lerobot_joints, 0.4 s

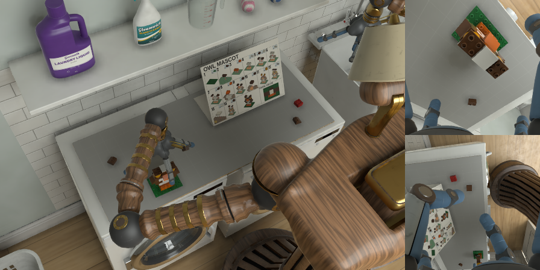R joints 90 96 -75 124 104 -99 -92, 474 -476 439, 0 0 -100, -62 79 0, 44, tips 0 -32 179, 143 0 160, 0 32 179, -145 0 158. L joints 75 72 -98 118 71 -91 41, 550 376 157, -1 -2 -100, -100 5 1, 195, tips 0 110 179, 144 0 159, 0 -110 179, -146 0 158. Torso joints 462. Base. Camera -266 742 1674, 46 -32 -83, -50 -86 5
{"right_j1.pos": 89.8, "right_j2.pos": 95.8, "right_j3.pos": -74.6, "right_j4.pos": 124.3, "right_j5.pos": 103.7, "right_j6.pos": -99.3, "right_j7.pos": -91.7, "right_grip.pos": 23, "right_thumb_x.pos": 0.0, "right_thumb_y.pos": -31.7, "right_thumb_z.pos": 178.6, "right_index_x.pos": 143.2, "right_index_y.pos": 0.0, "right_index_z.pos": 160.1, "right_middle_x.pos": -0.4, "right_middle_y.pos": 32.0, "right_middle_z.pos": 178.8, "right_ring_x.pos": -145.1, "right_ring_y.pos": 0.0, "right_ring_z.pos": 158.5, "left_j1.pos": 75.3, "left_j2.pos": 71.6, "left_j3.pos": -98.3, "left_j4.pos": 118.1, "left_j5.pos": 71.1, "left_j6.pos": -91.5, "left_j7.pos": 41.1, "left_grip.pos": 100, "left_thumb_x.pos": 0.0, "left_thumb_y.pos": 109.9, "left_thumb_z.pos": 178.8, "left_index_x.pos": 143.9, "left_index_y.pos": -0.1, "left_index_z.pos": 159.5, "left_middle_x.pos": -0.1, "left_middle_y.pos": -109.5, "left_middle_z.pos": 179.1, "left_ring_x.pos": -145.7, "left_ring_y.pos": -0.1, "left_ring_z.pos": 157.8, "t1.pos": 462.3, "forward.pos": 0.0, "left.pos": 0.0, "turn_left.pos": 0.0}

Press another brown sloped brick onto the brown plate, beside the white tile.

{"right_j1.pos": 89.8, "right_j2.pos": 95.9, "right_j3.pos": -74.4, "right_j4.pos": 124.2, "right_j5.pos": 103.8, "right_j6.pos": -99.4, "right_j7.pos": -91.7, "right_grip.pos": 23, "right_thumb_x.pos": 0.0, "right_thumb_y.pos": -31.8, "right_thumb_z.pos": 178.6, "right_index_x.pos": 146.6, "right_index_y.pos": 0.0, "right_index_z.pos": 156.7, "right_middle_x.pos": -0.4, "right_middle_y.pos": 32.2, "right_middle_z.pos": 178.8, "right_ring_x.pos": -146.8, "right_ring_y.pos": 0.0, "right_ring_z.pos": 157.6, "left_j1.pos": 69.1, "left_j2.pos": 71.6, "left_j3.pos": -96.8, "left_j4.pos": 121.6, "left_j5.pos": 71.9, "left_j6.pos": -93.7, "left_j7.pos": 50.3, "left_grip.pos": 87, "left_thumb_x.pos": 0.0, "left_thumb_y.pos": 92.7, "left_thumb_z.pos": 178.4, "left_index_x.pos": 146.7, "left_index_y.pos": -0.1, "left_index_z.pos": 157.4, "left_middle_x.pos": -0.1, "left_middle_y.pos": -94.8, "left_middle_z.pos": 178.5, "left_ring_x.pos": -146.1, "left_ring_y.pos": -0.1, "left_ring_z.pos": 157.5, "t1.pos": 460.5, "forward.pos": 0.0, "left.pos": 0.0, "turn_left.pos": 0.0}
